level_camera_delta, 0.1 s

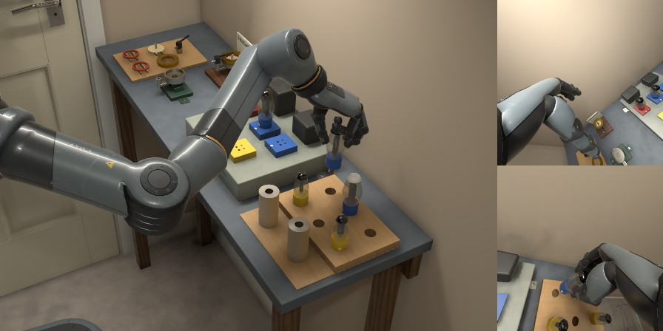R 167 761 1029, -1 100 0, 100 1 3, 26, tips 16 27 123, 26 70 124, 6 69 125, -14 42 57. L -118 500 1395, 0 100 0, -93 0 -37, 96, tips 17 13 122, 29 -106 123, 6 -107 125, -18 -107 121. Camera 898, 0 63 78, 100 0 0

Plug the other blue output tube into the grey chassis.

R497481502500498500485t506537484i498479493m500479491r500499500 L500500500
